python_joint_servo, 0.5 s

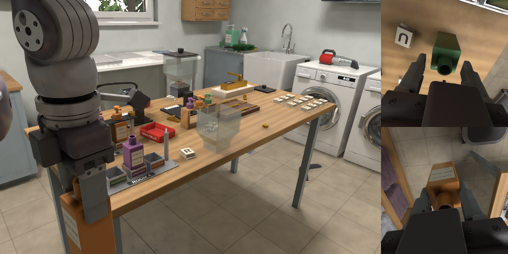R joints 63 2 37 127 2 14 110, 167 -397 273, 0 0 -100, -9 100 0, 50. L joints 18 47 29 85 1 18 -105, 441 312 131, 0 0 -100, -100 -7 0, 63. Torso joints 886. Base. Camera 68 -714 521, 62 67 -40, 75 -67 3
right.servo_j([1.106, 0.034, 0.641, 2.214, 0.026, 0.253, 1.916])
right.gripper.move(0.050)
left.servo_j([0.316, 0.825, 0.505, 1.487, 0.015, 0.320, -1.832])
left.gripper.move(0.063)
torso.move(0.886)
base.move(0.000, 0.000, 0.000)

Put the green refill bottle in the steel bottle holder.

right.gripper.move(0.044)
left.servo_j([0.314, 0.867, 0.509, 1.457, 0.015, 0.303, -1.831])
